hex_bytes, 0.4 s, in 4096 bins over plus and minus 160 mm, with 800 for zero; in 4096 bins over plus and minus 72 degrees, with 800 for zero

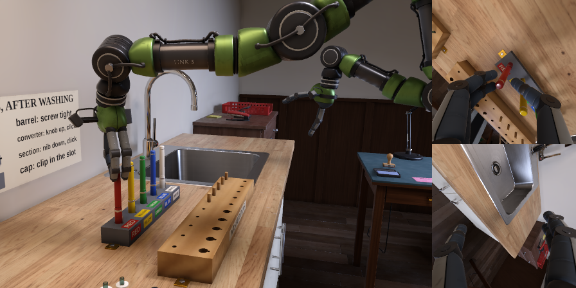R 304 164 1342, -56 70 44, -54 -72 44, 126, tips 0 -75 146, 12 74 147, -12 74 147. L -204 220 758, 11 97 -19, -49 22 84, 23, tips 0 21 145, 12 -20 146, -12 -20 146. Base. Camera 365, 0 20 98, 100 -2 0

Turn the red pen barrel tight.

8008008008008008000008008008008008008008008008008057FF7FC800800800D448007E28018008217FF80081A7FF800800800
